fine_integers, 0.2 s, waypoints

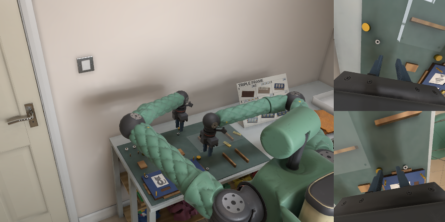R 621 -60 85, 0 1 -100, -100 1 0, 36. L 872 -24 103, 0 1 -100, -100 1 0, 36. Base. Camera -443 774 1188, 74 -40 -53, -47 -88 1
62055,-5986,8476,-22106,22225,32,3619,87245,-2371,10256,-22063,22252,91,3618,0,0,0

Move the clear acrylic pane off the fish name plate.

64254,-11366,8324,-22121,22254,-42,3619,87244,-2366,10254,-22072,22261,74,3618,1,-3,-4
